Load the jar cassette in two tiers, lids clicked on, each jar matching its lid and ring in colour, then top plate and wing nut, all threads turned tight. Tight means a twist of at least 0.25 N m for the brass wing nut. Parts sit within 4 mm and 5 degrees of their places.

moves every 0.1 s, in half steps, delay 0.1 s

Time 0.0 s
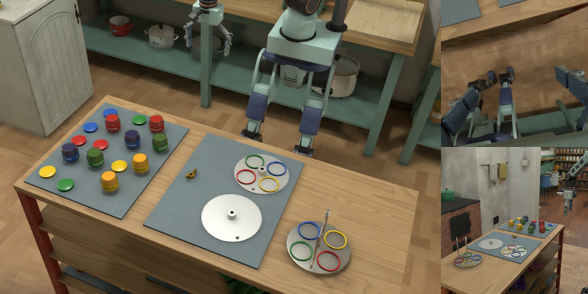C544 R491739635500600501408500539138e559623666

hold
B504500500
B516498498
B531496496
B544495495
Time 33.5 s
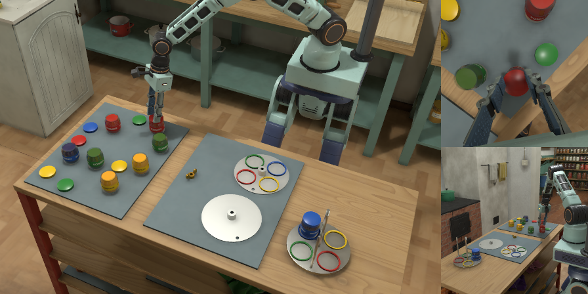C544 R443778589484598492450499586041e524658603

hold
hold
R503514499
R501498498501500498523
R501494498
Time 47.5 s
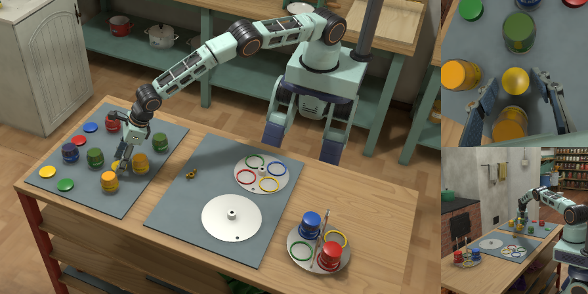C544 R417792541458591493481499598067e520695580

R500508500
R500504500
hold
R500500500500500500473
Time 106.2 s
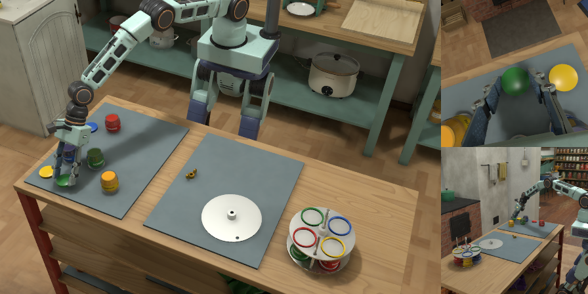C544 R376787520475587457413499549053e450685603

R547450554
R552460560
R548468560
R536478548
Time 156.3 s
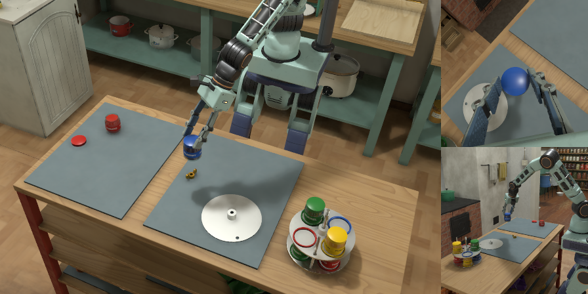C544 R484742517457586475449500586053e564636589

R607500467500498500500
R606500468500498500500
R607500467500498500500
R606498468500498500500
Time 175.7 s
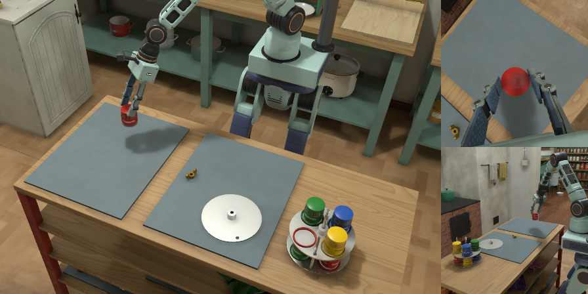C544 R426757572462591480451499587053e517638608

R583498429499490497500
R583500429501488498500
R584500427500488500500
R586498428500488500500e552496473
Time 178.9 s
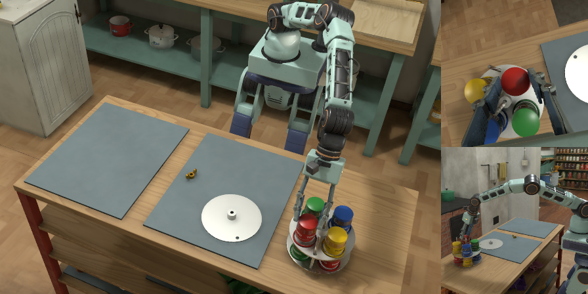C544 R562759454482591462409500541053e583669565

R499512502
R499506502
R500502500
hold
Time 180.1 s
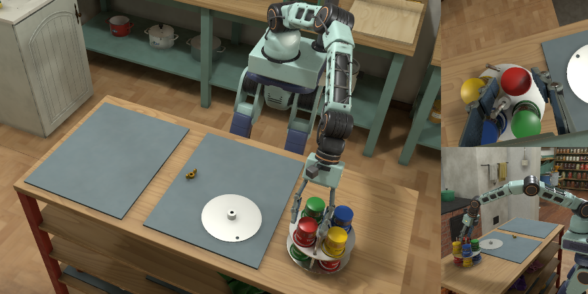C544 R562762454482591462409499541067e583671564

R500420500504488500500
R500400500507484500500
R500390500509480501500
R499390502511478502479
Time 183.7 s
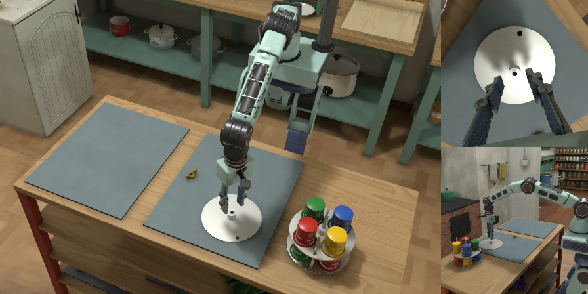C544 R511783487500600501416500445046e542678560

R500532500
R500522500
R500512500
R500508500
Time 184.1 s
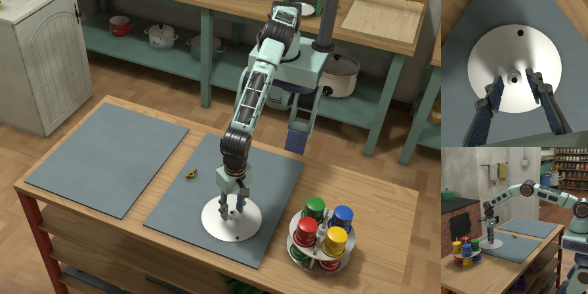C544 R511790487500600501416500445046e542682559

R500504500
hold
R500500500500500500466
hold
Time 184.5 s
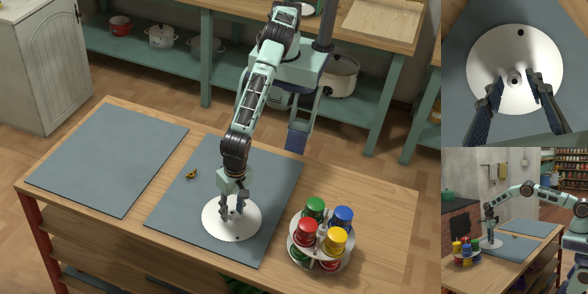C544 R511792487500600501416500445046e542682559

hold
hold
hold
hold
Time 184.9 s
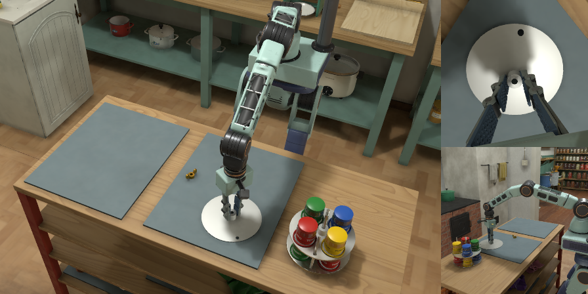C544 R511792487500600501416500445026e542682559

hold
hold
R500480500500504500500
R500458500500508500500
R504428498499518502500
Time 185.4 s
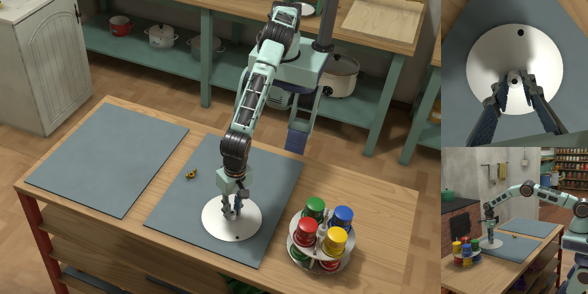C544 R511791487500600501416500446026e542682559

R508412498500528500500
R514402497500534500500
R519404495500534500500
R522406495500534500500
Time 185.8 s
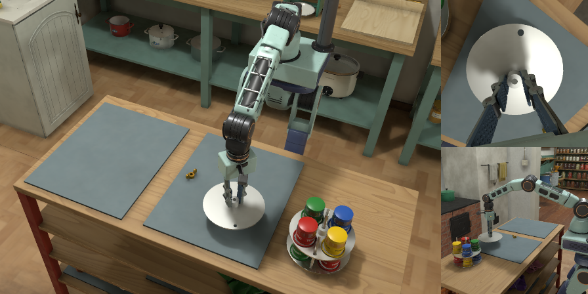C544 R513773486499600500407500463026e545672562

R525408494500534500500
R523408493500534500500
R523412493500532500500
R518430497501526498500e517490503
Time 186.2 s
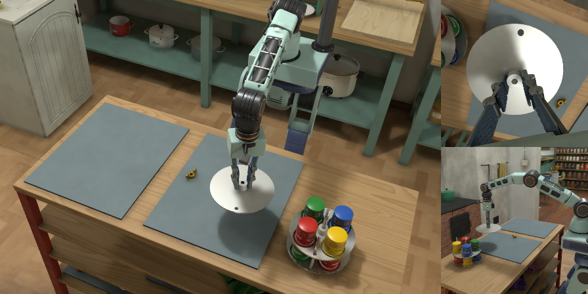C544 R518753485499600500401499489026e549665565

R514450497501518498500e511496502
R505474499
R500490500500502500500
hold
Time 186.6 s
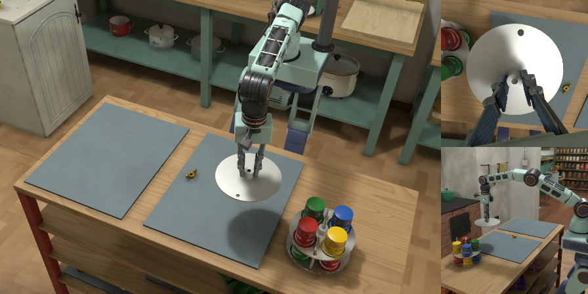C544 R521742484500600501400500503026e551663566

hold
hold
B500502500
B500507500
B500512500
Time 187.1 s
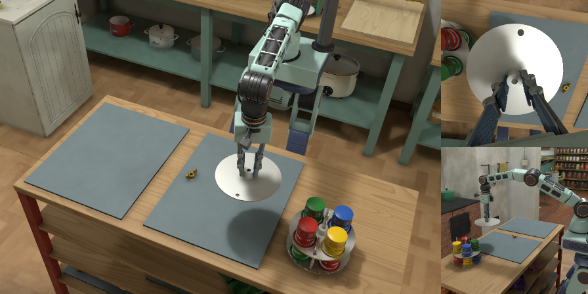C544 R521742484500600501400500503026e551663566

R503498499 B500517500
B500521500
B500525500
B500528500
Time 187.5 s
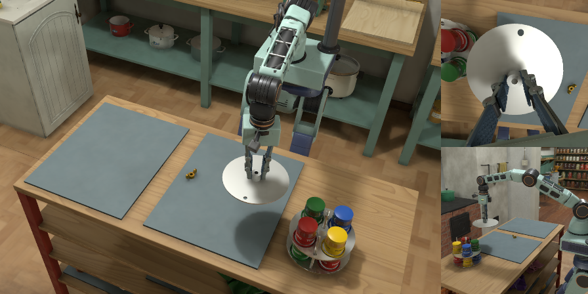C544 R527742481500600500400500503026e557663563

B500531501
B500534501
B500536500
B500537500
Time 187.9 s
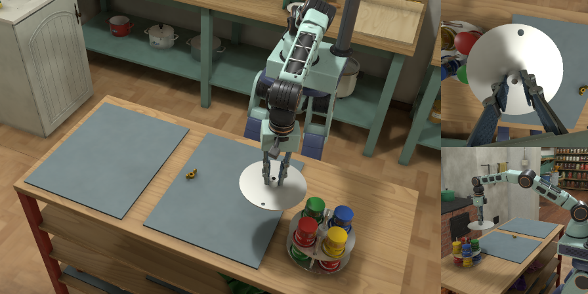C544 R539742475500600501400500503026e569663557

B500536500
B500536500
B499536500
B499535501
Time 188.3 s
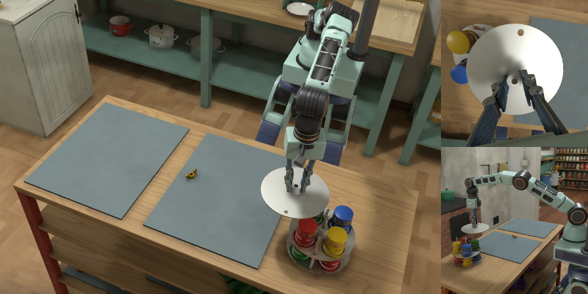C544 R554742469500600501400500503026e584663551

R502498501 B500532501
B500530500
B500527500
B500523500
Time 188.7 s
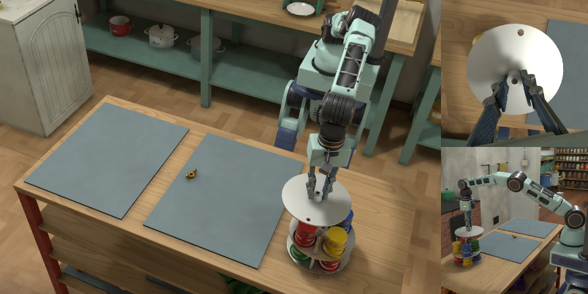C544 R568742463500600501400500503026e598663545

B500519500
B500514500
B500510500
B500505500
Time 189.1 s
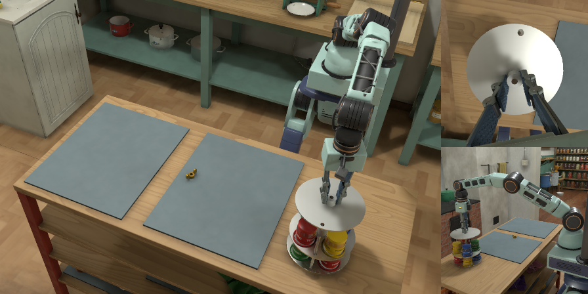C544 R576742459500600501400500503026e605663541

hold
hold
hold
R496498502
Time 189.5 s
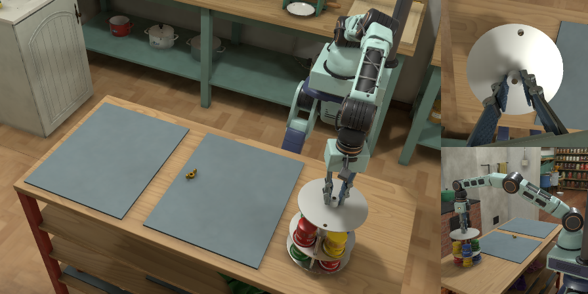C544 R577742459500600501400500503026e607663541

R491500504
R489502503
R495504501
R499506502
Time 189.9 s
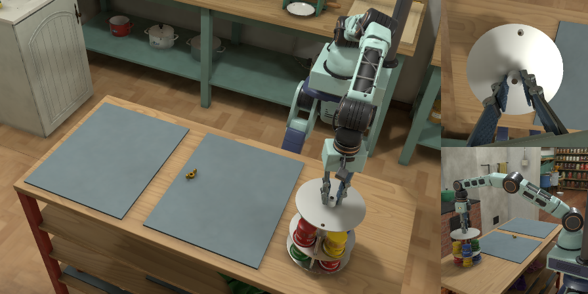C544 R575743459500600501400500503026e606663541

R499508502
R500508500
R500508500
R500508500
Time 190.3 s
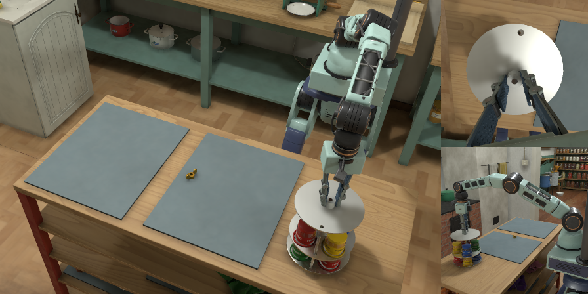C544 R575745460500600501400500503026e606663541

R500508500
R500510500
R502508501
R502508501
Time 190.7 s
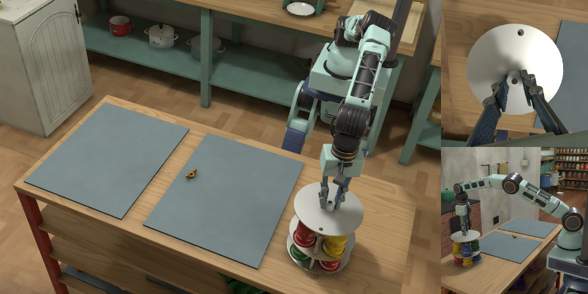C544 R575747459500600501400500503026e606664540

R500506500
R500508500
R500508500
R499508502
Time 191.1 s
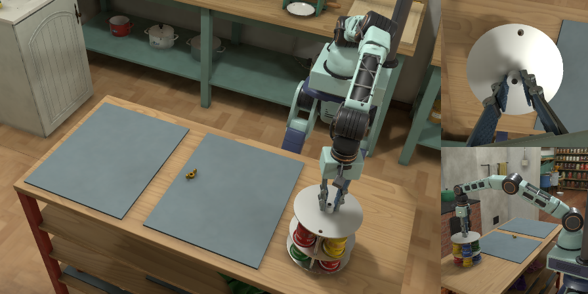C544 R575749459500600501400500503026e606664540

R499508502
R499508502
R500508500
R500510500
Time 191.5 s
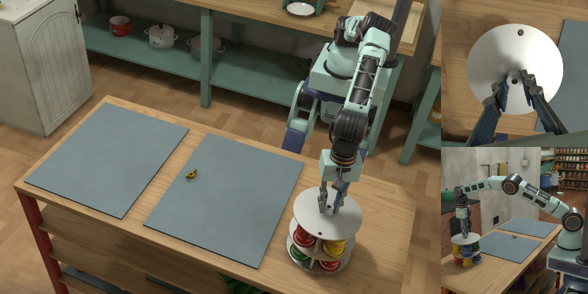C544 R575752459500600500400500503026e606665540

R499510502
R499508502
R499506502
R499508502
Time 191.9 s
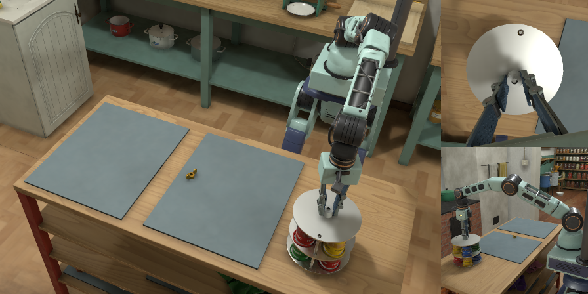C544 R575754459500600500400500503026e606666539

R499510502
R500498500
hold
hold
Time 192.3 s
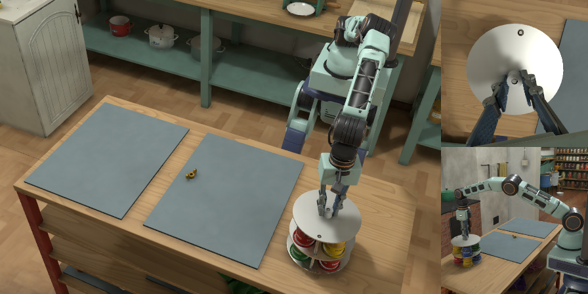C544 R575754459500600500400500503026e606666539

hold
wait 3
R502498501
R502496501499502502500
R502498501
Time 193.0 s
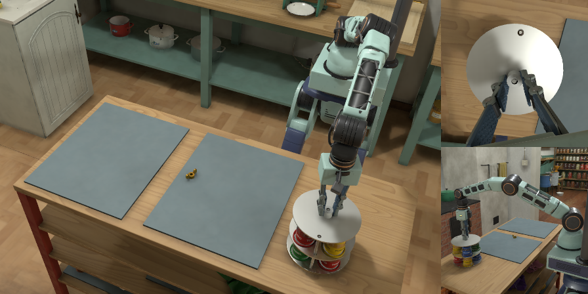C544 R575754459500600500400500503026e606666539

R502504501
R502508501
R502514501
R500498500
